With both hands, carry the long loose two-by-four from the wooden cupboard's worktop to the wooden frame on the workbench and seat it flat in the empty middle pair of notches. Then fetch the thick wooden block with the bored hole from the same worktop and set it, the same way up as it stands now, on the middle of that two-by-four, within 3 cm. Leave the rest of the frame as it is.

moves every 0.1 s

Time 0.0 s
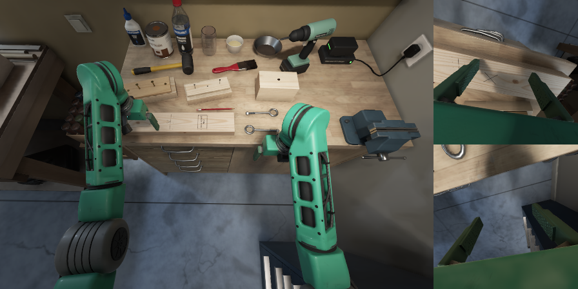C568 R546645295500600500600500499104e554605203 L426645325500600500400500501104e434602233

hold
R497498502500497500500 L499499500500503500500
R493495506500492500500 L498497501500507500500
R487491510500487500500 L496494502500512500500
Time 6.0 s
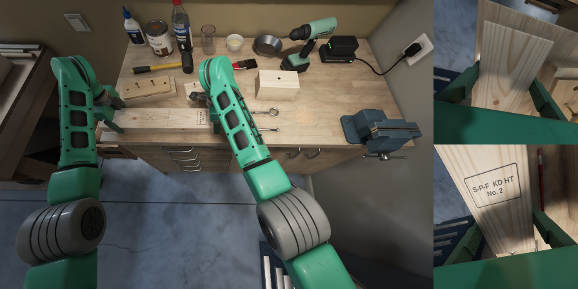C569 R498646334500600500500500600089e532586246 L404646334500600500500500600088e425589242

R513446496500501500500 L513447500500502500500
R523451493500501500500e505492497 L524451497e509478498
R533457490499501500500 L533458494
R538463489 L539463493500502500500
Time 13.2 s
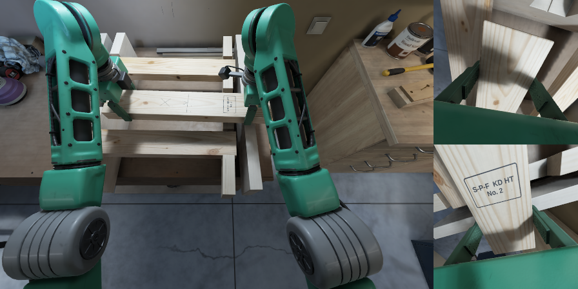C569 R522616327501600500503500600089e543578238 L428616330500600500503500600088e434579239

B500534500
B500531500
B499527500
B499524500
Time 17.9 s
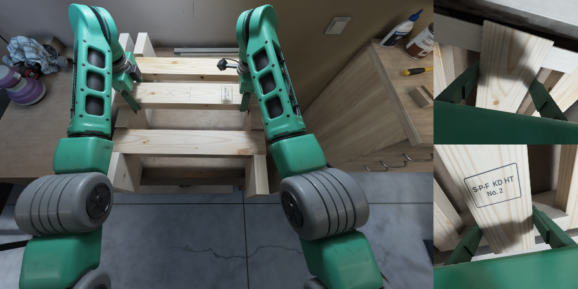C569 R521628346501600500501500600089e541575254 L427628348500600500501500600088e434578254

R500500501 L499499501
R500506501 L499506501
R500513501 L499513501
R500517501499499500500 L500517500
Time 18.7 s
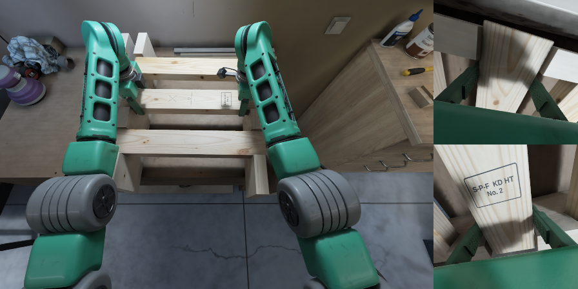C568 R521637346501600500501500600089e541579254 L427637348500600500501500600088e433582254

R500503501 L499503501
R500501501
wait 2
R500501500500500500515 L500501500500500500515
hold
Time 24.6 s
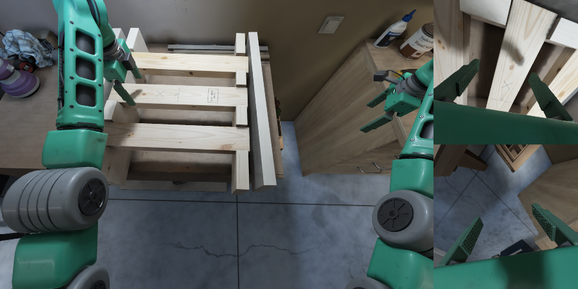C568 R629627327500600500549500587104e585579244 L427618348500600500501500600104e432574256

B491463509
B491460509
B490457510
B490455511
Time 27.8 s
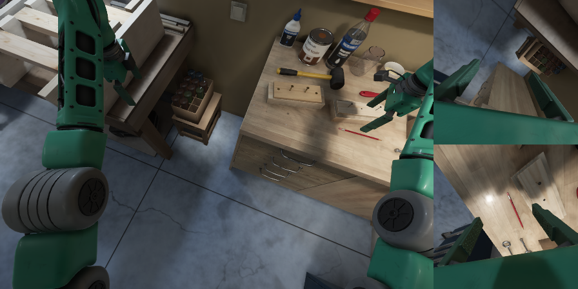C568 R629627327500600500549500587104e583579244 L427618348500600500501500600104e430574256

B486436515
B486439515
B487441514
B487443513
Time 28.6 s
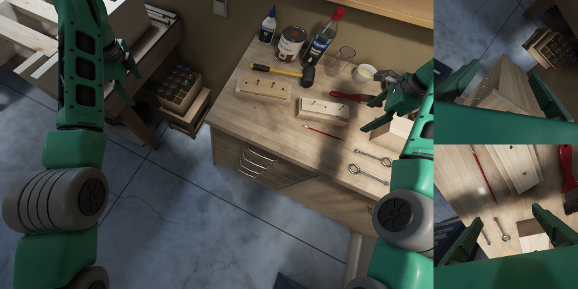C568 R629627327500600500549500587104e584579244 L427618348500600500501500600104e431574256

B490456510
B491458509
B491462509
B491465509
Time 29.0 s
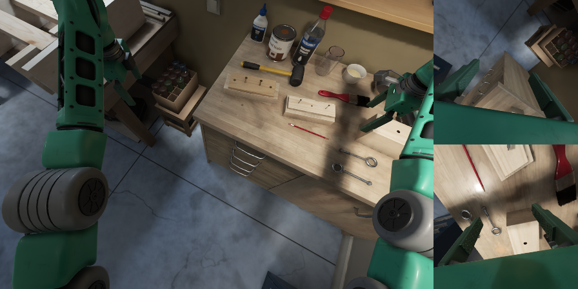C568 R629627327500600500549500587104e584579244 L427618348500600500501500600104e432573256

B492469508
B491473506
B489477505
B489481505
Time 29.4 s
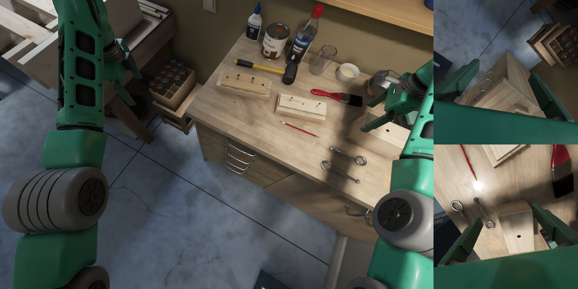C568 R629627327500600500549500587104e585579244 L427618348500600500501500600104e432573256

B491485505
B493488504
B495491502
B497494501
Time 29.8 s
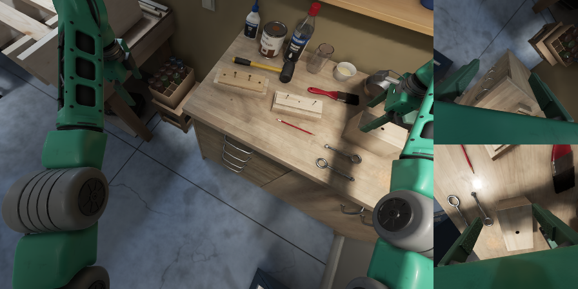C568 R629627327500600500549500587104e586579244 L427618348500600500501500600104e433573255

B498497501
hold
hold
hold
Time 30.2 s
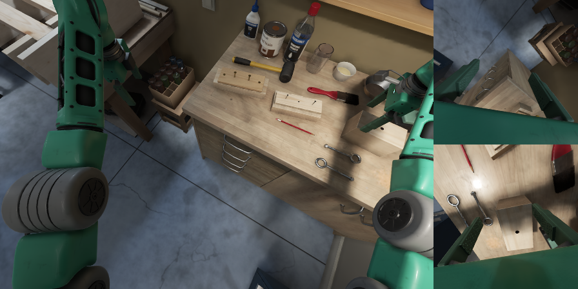C568 R629627327500600500549500587104e586579244 L427618348500600500501500600104e433573255

hold
R501500499
R508500497
R518500493500501500500
R532501488500502500500
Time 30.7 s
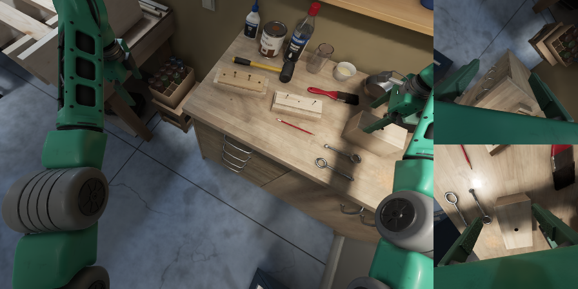C568 R632627325500600500549500587104e588579243 L427618348500600500501500600104e433573255

R539504485500502500500
R537516486500502500500
R526529490
R514539495500501500500
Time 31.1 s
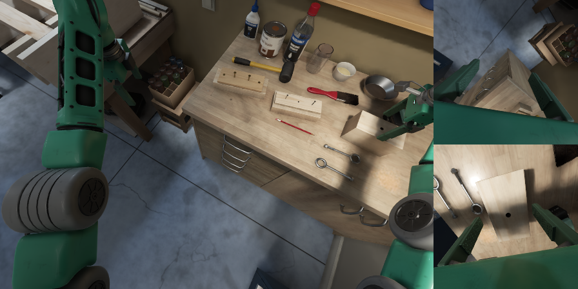C568 R646633320500600500552501586104e594580242 L427618348500600500501500600104e433573255

R506540499
R501533501
R500524502
R501513502
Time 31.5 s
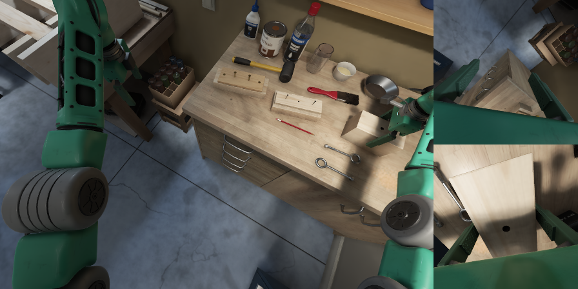C568 R648646320500600500552501585104e595585242 L427618348500600500501500600104e433573255

hold
hold
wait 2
R499500500500500500460
R499500500500500500460
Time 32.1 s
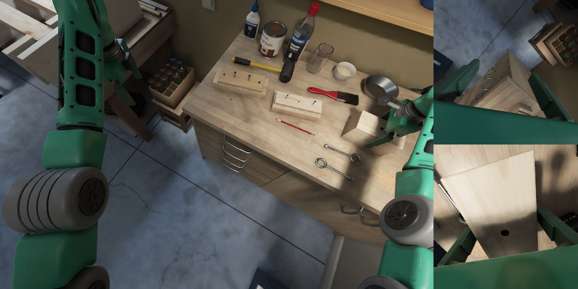C568 R648648320500600500552500585104e595585242 L427618348500600500501500600104e433573255

R500500500500500500460
hold
R500500500500500500460
R500500500500500500460
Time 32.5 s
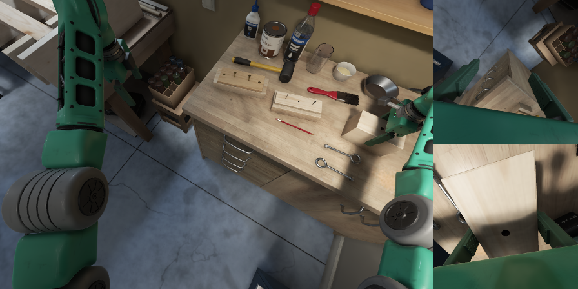C568 R648648320500600500552500585089e595586242 L427618348500600500501500600104e433573255

R500500500500500500490
R500500500500500500490
R500500500500500500490
hold
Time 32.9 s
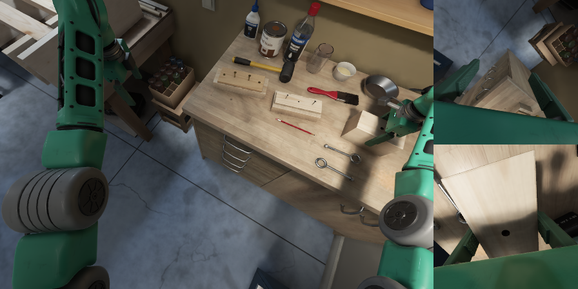C568 R648648320500600500552500585089e595586242 L427618348500600500501500600104e433573255

R500495500
R499487499
R498473497
R495458494
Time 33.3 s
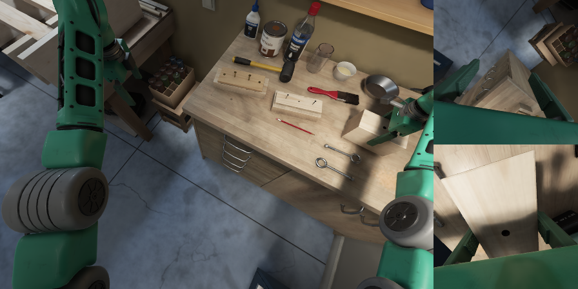C568 R647644319500600500552500585089e594585241 L427618348500600500501500600104e433573255

R485454495
R469459501
R457470508
R450478514500498500500
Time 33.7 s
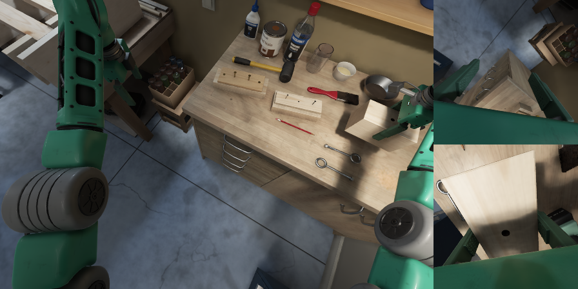C568 R636629319500600500552500585089e588584239 L427618348500600500501500600104e433573255

R448482516500497500500
R448483517500496500500
R447484517500495500500
R449485517500495500500
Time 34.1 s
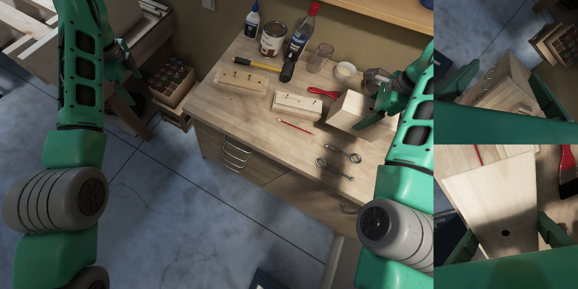C568 R615623325501600500548500588089e579583241 L427618348500600500501500600104e433573255

R448484517500495501500
R449484517500495501500
R449484517500494500500
R449485516500494500500
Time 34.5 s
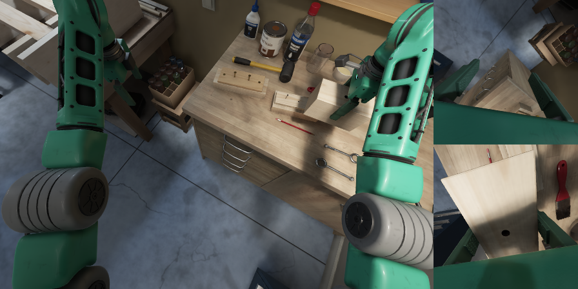C568 R594617332500600500541500591089e571580244 L427618348500600500501500600104e433573255

R449484516500495500500
R450484517501495500500
R449485517501495501500
R451485515500495501500
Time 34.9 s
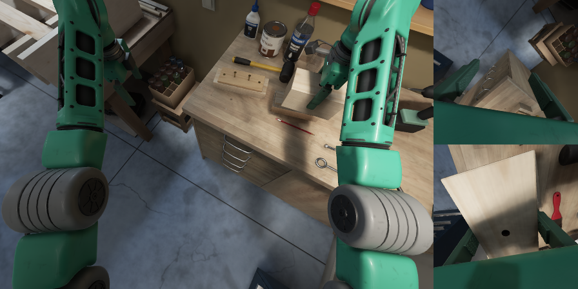C568 R573611339500600500534500594089e563577249 L427618348500600500501500600104e433573255

R459487513500496500500
R470489510500497500500
R482494506500498500500
hold
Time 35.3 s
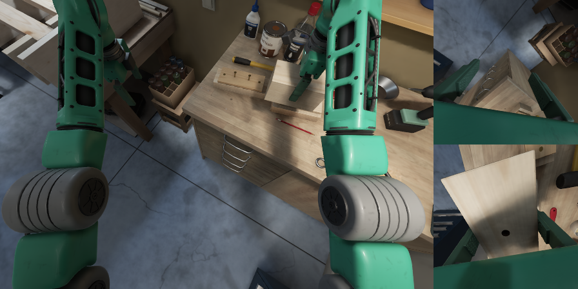C568 R559608343500600500530500595089e557573253 L427618348500600500501500600104e433573255

hold
hold
B500501500
B501503500
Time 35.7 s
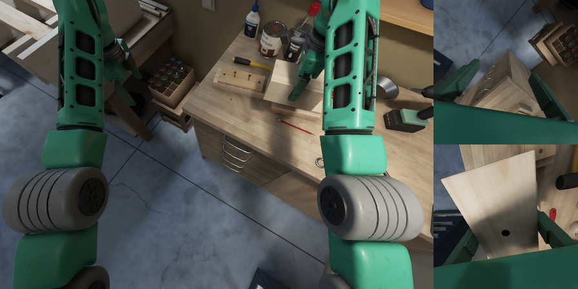C568 R559608343500600500530500596089e557573253 L427618348500600500501500600104e433573255

B503506499
B504509499
B505513499
B506516498
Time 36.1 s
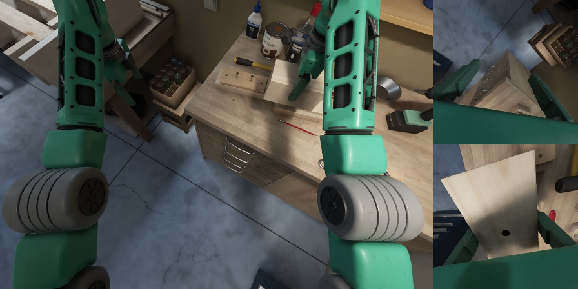C569 R559608343500600500530500596089e557573253 L427618348500600500501500600104e433573255

B508519498
B509522497
B510525497
B511528497
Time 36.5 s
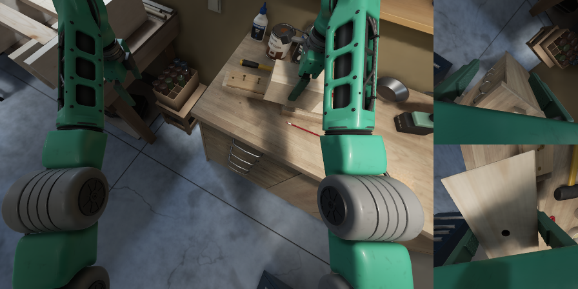C569 R559608343500600500530500596089e557573253 L427618348500600500501500600104e433573255

B512531497
B513534496
B515536496
B516539496
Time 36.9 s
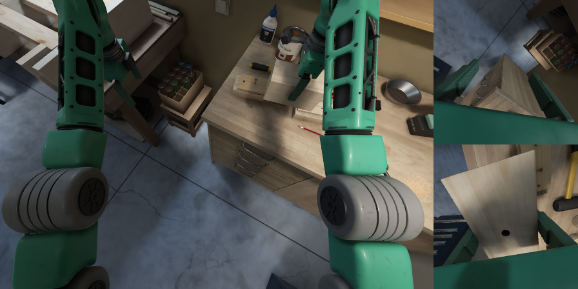C569 R559608343500600500530500596089e557573253 L427618348500600500501500600104e433573255

B517542495
B518545495
B519547494
B520549494
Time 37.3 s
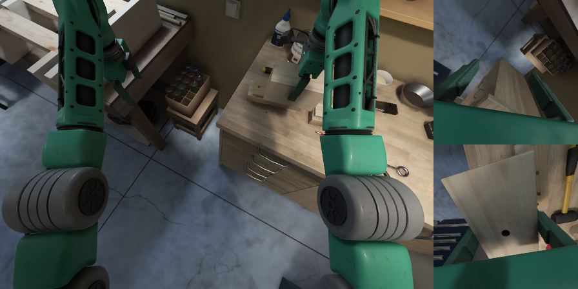C568 R559608343500600500530500596089e557573253 L427618348500600500501500600104e433573255

B521552494
B522554494
B522556494
B523557494
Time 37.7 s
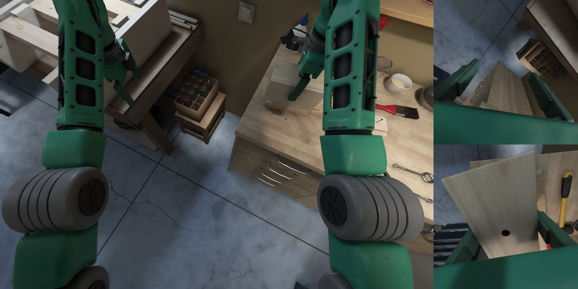C568 R559608343500600500530500596089e557573253 L427618348500600500501500600104e433573255

B524559493
B525561493
B525562493
B526564493
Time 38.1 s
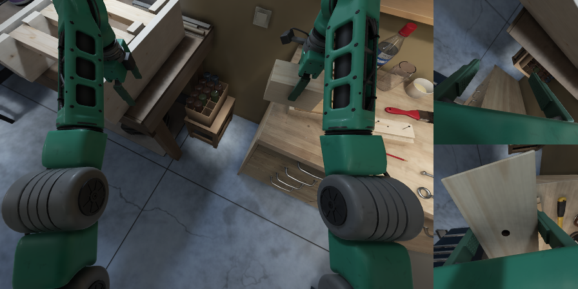C569 R559608343500600500530500596089e557573253 L427618348500600500501500600104e433573255

B527566493
B527567492
B527567492
B527568492
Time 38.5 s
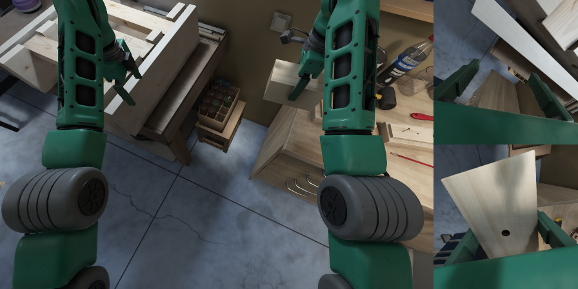C569 R559608343500600500530500596089e557573253 L427618348500600500501500600104e433573255

B528569493
B528569492
B529570492
B529570492
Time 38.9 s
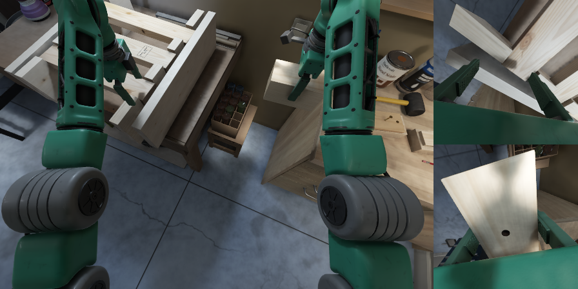C569 R559608343500600500530500596089e557573253 L427618348500600500501500600104e433573255

B528570492
B528571492
B529571492
B529571492
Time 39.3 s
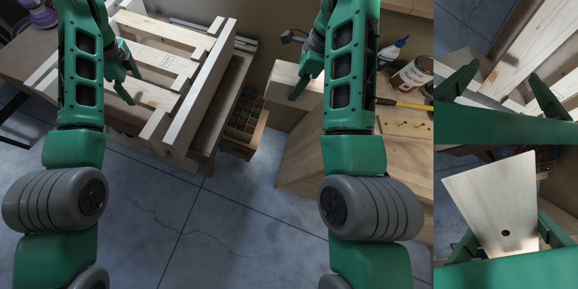C569 R559608343500600500530500596089e557573253 L427618348500600500501500600104e433573255

B529570492
B528569492
B528569492
B527567493
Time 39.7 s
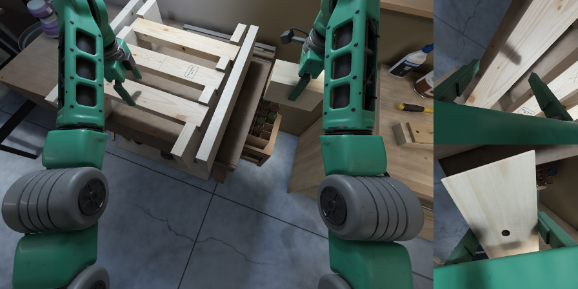C568 R559608343500600500530500596089e557573253 L427618348500600500501500600104e433573255

B527566493
B526566492
B526564492
B525563493
